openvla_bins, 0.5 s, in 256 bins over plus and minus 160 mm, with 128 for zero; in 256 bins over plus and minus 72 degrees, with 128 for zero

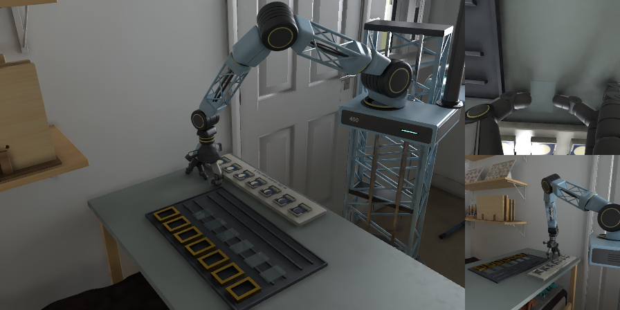R -93 107 1803, 4 90 44, -60 -33 73, 36, tips 0 -31 158, 30 119 162, 0 28 160, -30 117 163. Base. Camera 882, -3 -90 -43

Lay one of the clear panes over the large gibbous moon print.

127 123 126 128 128 128 55 128 128 128 128 129 127 128 127 128 128 127 128 128 128 128
